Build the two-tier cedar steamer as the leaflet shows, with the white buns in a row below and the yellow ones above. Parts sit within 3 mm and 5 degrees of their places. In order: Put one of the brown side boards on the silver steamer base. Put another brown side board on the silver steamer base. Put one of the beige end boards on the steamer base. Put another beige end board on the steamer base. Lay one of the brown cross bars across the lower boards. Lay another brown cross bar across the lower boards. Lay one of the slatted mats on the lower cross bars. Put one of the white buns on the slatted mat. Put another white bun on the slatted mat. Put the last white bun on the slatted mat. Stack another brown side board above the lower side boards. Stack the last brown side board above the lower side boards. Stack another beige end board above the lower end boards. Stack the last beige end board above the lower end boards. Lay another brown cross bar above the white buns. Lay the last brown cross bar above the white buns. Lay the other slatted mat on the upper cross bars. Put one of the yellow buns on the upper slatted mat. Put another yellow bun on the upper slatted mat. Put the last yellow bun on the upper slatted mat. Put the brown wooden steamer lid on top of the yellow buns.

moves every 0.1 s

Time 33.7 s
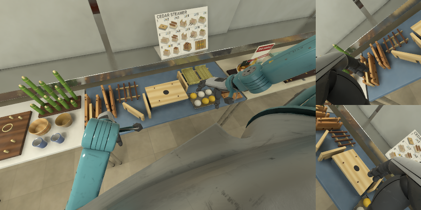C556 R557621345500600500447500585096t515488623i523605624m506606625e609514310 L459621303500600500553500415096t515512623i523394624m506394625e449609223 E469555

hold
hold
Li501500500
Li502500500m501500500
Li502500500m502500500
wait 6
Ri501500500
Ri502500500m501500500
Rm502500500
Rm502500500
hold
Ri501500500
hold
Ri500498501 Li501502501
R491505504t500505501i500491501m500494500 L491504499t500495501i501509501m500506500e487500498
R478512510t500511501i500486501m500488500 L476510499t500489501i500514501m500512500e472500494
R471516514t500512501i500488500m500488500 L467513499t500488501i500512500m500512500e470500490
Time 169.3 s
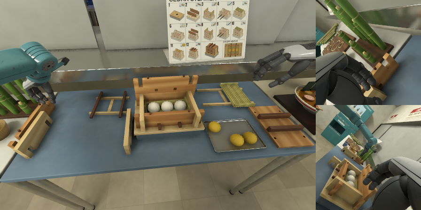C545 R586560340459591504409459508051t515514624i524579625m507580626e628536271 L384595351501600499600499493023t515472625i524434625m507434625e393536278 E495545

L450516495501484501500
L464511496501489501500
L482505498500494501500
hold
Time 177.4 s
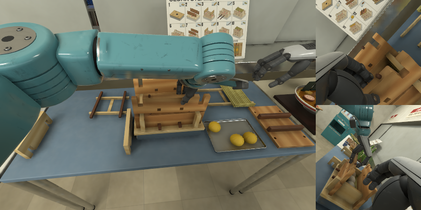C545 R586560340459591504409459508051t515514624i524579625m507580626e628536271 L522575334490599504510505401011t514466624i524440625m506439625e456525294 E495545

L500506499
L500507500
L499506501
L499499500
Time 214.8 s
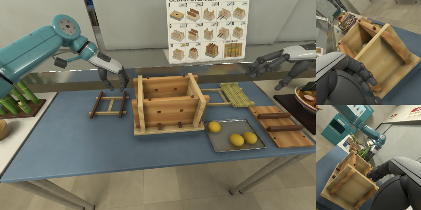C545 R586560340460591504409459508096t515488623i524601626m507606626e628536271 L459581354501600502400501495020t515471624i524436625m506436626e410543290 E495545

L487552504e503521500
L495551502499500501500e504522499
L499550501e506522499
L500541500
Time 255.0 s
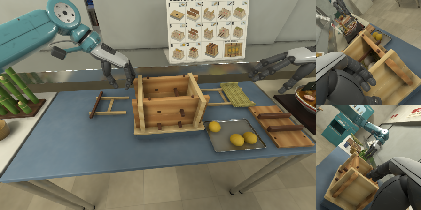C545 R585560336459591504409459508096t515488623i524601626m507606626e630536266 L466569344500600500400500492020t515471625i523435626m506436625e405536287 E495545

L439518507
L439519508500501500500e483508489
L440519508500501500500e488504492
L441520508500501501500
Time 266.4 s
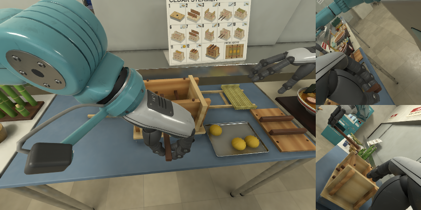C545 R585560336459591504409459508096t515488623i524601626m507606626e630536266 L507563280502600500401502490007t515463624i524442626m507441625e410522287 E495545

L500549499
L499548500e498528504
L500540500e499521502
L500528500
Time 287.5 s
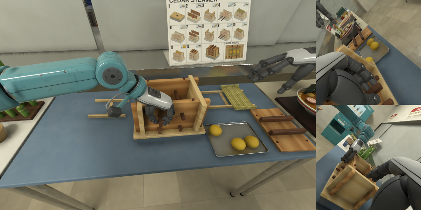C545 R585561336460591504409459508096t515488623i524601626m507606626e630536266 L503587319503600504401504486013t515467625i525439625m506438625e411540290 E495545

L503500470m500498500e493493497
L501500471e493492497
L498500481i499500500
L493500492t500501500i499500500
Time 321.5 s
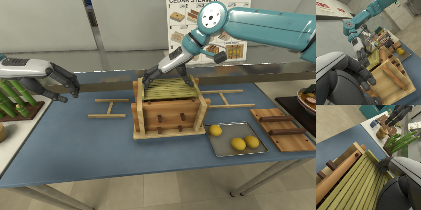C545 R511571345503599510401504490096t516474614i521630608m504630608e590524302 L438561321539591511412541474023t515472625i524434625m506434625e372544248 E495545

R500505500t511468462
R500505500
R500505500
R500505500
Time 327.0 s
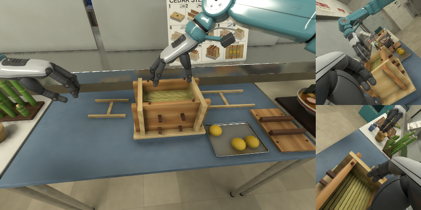C545 R514563341504600503400504491092t516495624i524602625m506602625e589521302 L438561321539591511413541474023t515472625i524434625m506434625e372544248 E495545

R537504469500504501500t500514500i500488500m500487500e547499476
R546505463500506501500t500512500i500488500m500488500
R551505461499508500500t500506500i500488500m500488500
R553506462499510500500t500506500i500494500m500495500
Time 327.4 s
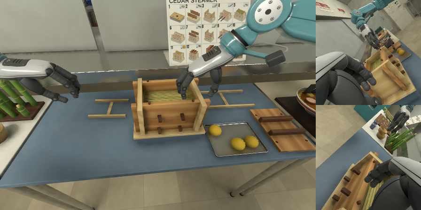C545 R533565327503600503400503501062t516509624i524586625m506586625e611522289 L438561321539591511413541474023t515472625i524434625m506434625e372544248 E495545

R555507466499514501500i500495500m500495500
R556506471499517501500t500504500i500499500m500499500
R555506480499522501500t500509500i500496500m500496500
R553506489499525501500t500501500i500499500m500499500
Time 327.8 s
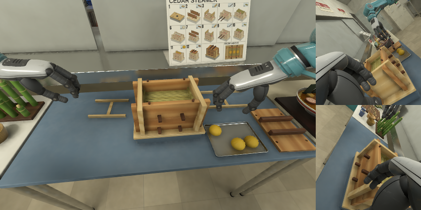C545 R557568316502600502404501529052t516516624i524582625m506583625e630531266 L438561321539591511413541474023t515472625i524434625m506434625e372544248 E495545

R548505497499527501500t500505500i500496500m500496500
R542506504499527501500t500496500i501500500m500499500
R538510507499527501500i501500500
R536517507499526500500i500501500
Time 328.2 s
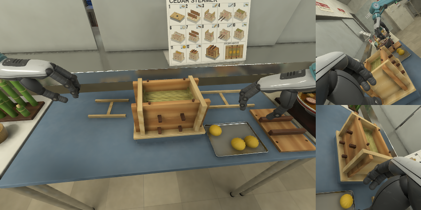C545 R573571317500600500421500561052t515514624i524581625m506581625e636538249 L438561321539591511413541474023t515472625i524434625m506434625e372544248 E495545

R527531505500519500500e504514477
R516544504500512500500e501513484
R507549502e500509491
R502548500e499504496
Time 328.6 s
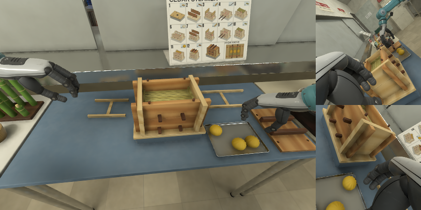C545 R581589318500600500434500576054t515512624i524582625m506581625e637542241 L438560320539591511412541474023t515472625i524434625m506434625e372544248 E495545

R500547499e499502500
R500546500501500500500e500501504
R500538500e499501504
R500527500e499501505
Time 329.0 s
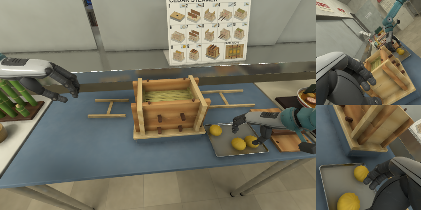C545 R581607318500600500434500575054t515512624i524582625m506581625e637543243 L438561321539591511412540474023t515472625i524434625m506434625e372544248 E495545

R500514500
hold
hold
hold
R500506500
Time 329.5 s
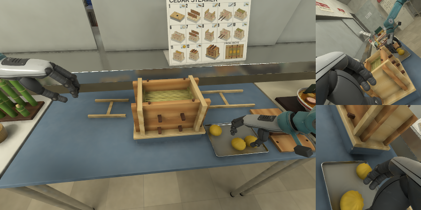C545 R581609319500600501434499575054t515512624i524582625m506581625e637543244 L438560321539591511412541474023t515472625i524434625m506434625e372544248 E495545

R499513500
R500520499
R500522499
R500515500
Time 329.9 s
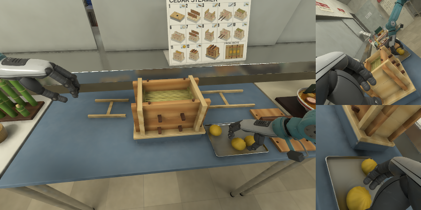C545 R581616318500600500434500576054t515512624i524582625m506581625e636543246 L438560321539591511412541474023t515472625i524434625m506434625e372544248 E495545

hold
hold
hold
Rt500506500i500495500m500495500
R500500500
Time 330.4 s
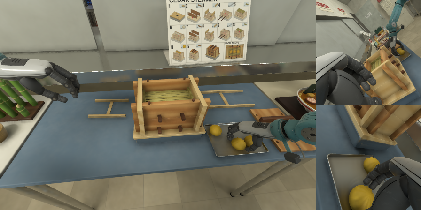C545 R581618319500600500434499575052t516513624i524581625m506580625e636543247 L438560321539591511412541474023t515472625i524434625m506434625e372544248 E495545

Ri500495500m500495500
Rt500504500i500495500m500495500
Ri500495500m500495500
Rt500499500i500495500m500498500
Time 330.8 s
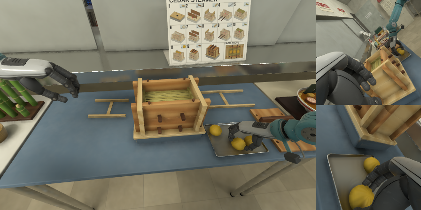C545 R581618319500600501434499575042t516518624i524575625m506575625e636543247 L438560321539591511412541474023t515472625i524434625m506434625e372544248 E495545

Rt500502500i500499500
Rt500507499i500499499m500498499
Rt500510499i499499499m500497499
Ri499497500m500496499
R500492500i499496500
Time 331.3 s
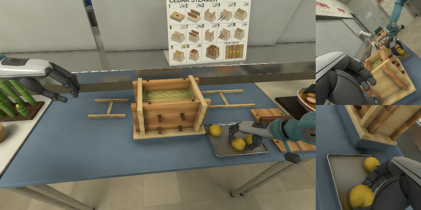C545 R581618318500600500434499575039t515520624i524574625m506574625e636543247 L438560321539591511412541474023t515472625i524434625m506434625e372544248 E495545

R500478500i500495500m500495499
R500463500i500495499
R500451500t501508499
R500444500
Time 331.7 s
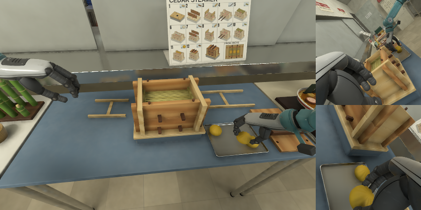C545 R581604319500600501434499576037t515520624i524572625m506572625e637543242 L438560321539591511413541474023t515472625i524434625m506434625e372544248 E495545

R500442500
R499442501
R498441502499501500500
R491445508499506500500
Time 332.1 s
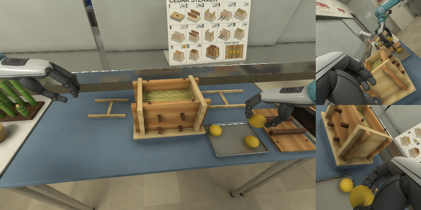C545 R581582319500600501435499576036t515521624i524572625m506572625e637541242 L438560321539591511413541474023t515472625i524434625m506434625e372544248 E495545

R479452517500513500500
R468466527500520500500
R459484535500525500500e482471554 Le500501500
R454496539500529500500e473467559
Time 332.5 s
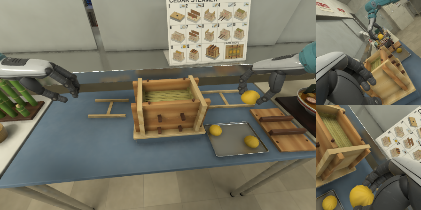C545 R568564329500600500457500590036t516521624i524572625m506572625e632532260 L438560321539591511412540474023t515472625i524434625m506434625e372544248 E495545

R453499539500530500500e463468561
R450501538501530500500e452472562
R446501536501529500500e441475560
R441501530501528500500e433478554
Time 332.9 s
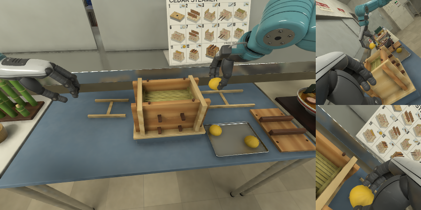C545 R547564345500600500500501600035t516521624i524572625m506572625e612519286 L438560321539591511412540474023t515472625i524434625m506434625e372544248 E495545

R436501522501525500500e427483546
R434501510501520500500e425487536
R433502498500514500500e429490525
R434502489501510500500e434493516
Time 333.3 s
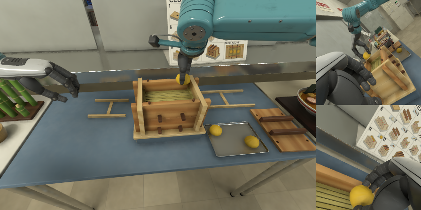C545 R519564350500600500529500596035t516522624i524572625m506572625e581513301 L438560321539591511412540474023t515472625i524434625m506434625e372544248 E495545

R436505483501507500500e436497510
R449510485501504500500
R468515490
R486515495
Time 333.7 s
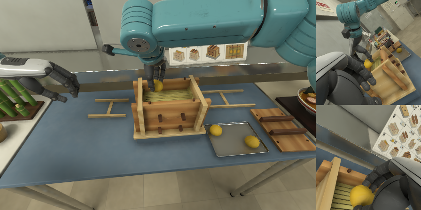C545 R498568343501600501536499593035t516522624i524572625m506572625e560513304 L438560321539591511412541474023t515472625i524434625m506434625e372544248 E495545

R496508499
R499502500
hold
R500500500500501500500
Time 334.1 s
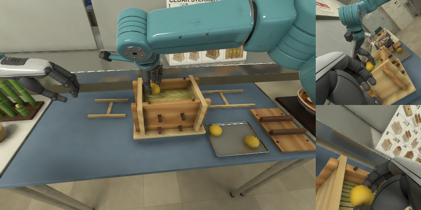C545 R496570343500600501536499593035t516522624i524572625m506572625e559514305 L438560321539591511412541474023t515472625i524434625m506434625e372544248 E495545

hold
hold
R500511500
R500522500
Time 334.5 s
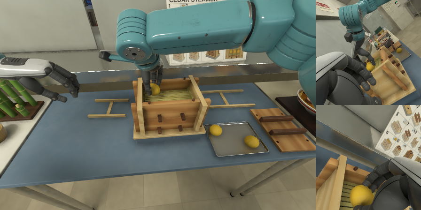C545 R496571343500600501537499593035t516522624i524572625m506572625e558515305 L438560321539591511412541474023t515472625i524434625m506434625e372544248 E495545

R500524501
R500519500
R500511499
R500504500
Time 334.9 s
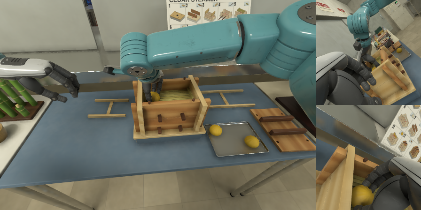C545 R496579343500600501537499593035t516522624i524572625m506572625e558520306 L438560321539591511412541474023t515472625i524434625m506434625e372544248 E495545

hold
hold
Rt500505499
R500501500t500502500i500499500m500499500
Rt500499500i500501500m500501500
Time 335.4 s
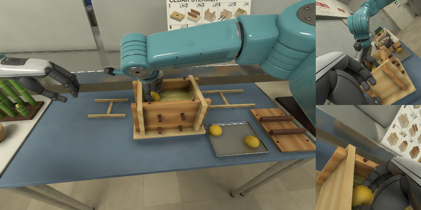C545 R496580343500600501537499593035t516521624i524572625m506572625e558520307 L438560321539591511412541474023t515472625i524434625m506434625e372544248 E495545

R501498500t500499500i500502500m500502500
R501487500t500498500i500502500m500502500e502490497
R501473499t500497500i500503500m500503500e502483495
R507460496500499500500t500494500i500506500m500506500e510479493
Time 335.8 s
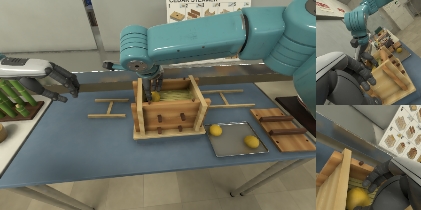C545 R496575343500600501537499593040t515519624i524574625m506574625e559517305 L438560321539591511412541474023t515472625i524434625m506434625e372544248 E495545

R516456493500497500500e520476491
R533467487500495500500
R548484480500493500500
R556498476499492500500
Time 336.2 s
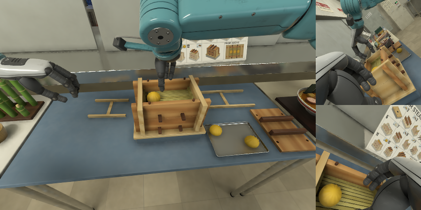C545 R510561338500600501530499595050t515514624i524579625m506579625e575509302 L438560321539591511413541474023t515472625i524434625m506434625e372544248 E495545

R558506476499492500500
R559509477499491499500e565510475
R559509478499490499500e566513467
R560509480499488500500e566520458
